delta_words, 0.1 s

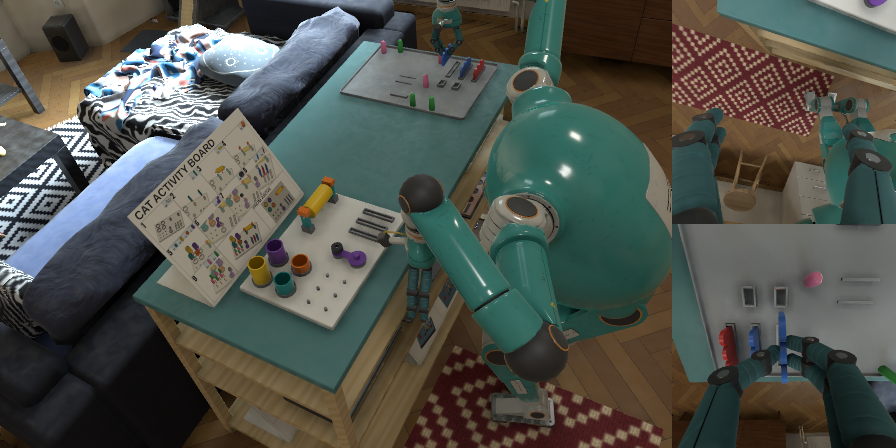R 208 1025 1688, -1 100 1, -89 -1 45, 2, tips 0 -10 145, 12 9 146, -12 8 147. L 41 916 693, 0 100 0, 30 0 95, 126, tips 0 75 145, 12 -74 147, -12 -74 147. Base. Camera 1923, -11 72 69, 99 14 0

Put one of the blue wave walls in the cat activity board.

R left 35 up 14 near 46 ccw 7 close 2t500514493i500490496m500488495 L right 0 B500500500
